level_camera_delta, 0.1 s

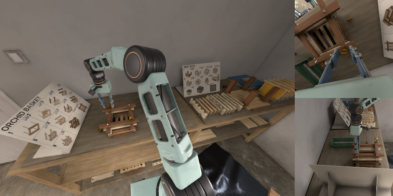R -269 468 488, 0 100 1, -100 0 -4, 42. Base. Camera 630, 0 64 77, 100 0 0

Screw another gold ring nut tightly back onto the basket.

R500500500499444500500
